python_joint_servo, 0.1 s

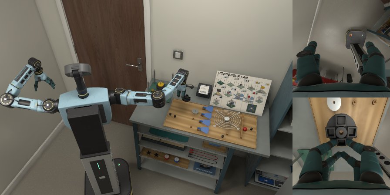R joints 80 122 -78 78 -86 94 -13, 154 -714 182, -1 -1 -100, -86 51 0, 16, tips 19 -15 131, 19 17 131, -19 5 130, -19 -6 130. L joints 127 80 -93 121 -66 115 -44, 339 321 314, 0 0 -100, 0 -100 0, 112, tips 19 66 131, 19 -66 131, -19 -66 131, -19 66 131. Torso joints 733. Base. Camera -1145 -244 1457, 72 -10 -69, -18 -98 -4
right.servo_j([1.388, 2.122, -1.360, 1.354, -1.498, 1.644, -0.227])
right.gripper.move(0.016)
right.move_thumb(0.019, -0.015, 0.131)
right.move_index(0.019, 0.017, 0.131)
right.move_middle(-0.019, 0.005, 0.130)
right.move_ring(-0.019, -0.006, 0.130)
left.servo_j([2.222, 1.390, -1.627, 2.109, -1.144, 2.003, -0.760])
left.gripper.move(0.112)
left.move_thumb(0.019, 0.066, 0.131)
left.move_index(0.019, -0.066, 0.131)
left.move_middle(-0.019, -0.066, 0.131)
left.move_ring(-0.019, 0.066, 0.131)
torso.move(0.733)
base.move(0.000, 0.000, 0.000)

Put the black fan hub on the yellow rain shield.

right.servo_j([1.346, 2.001, -1.224, 1.427, -1.507, 1.725, -0.032])
right.gripper.move(0.001)
right.move_thumb(0.019, -0.004, 0.126)
right.move_index(0.019, -0.003, 0.123)
right.move_middle(-0.019, -0.012, 0.122)
right.move_ring(-0.019, 0.011, 0.121)
left.servo_j([2.222, 1.390, -1.626, 2.108, -1.144, 2.003, -0.761])
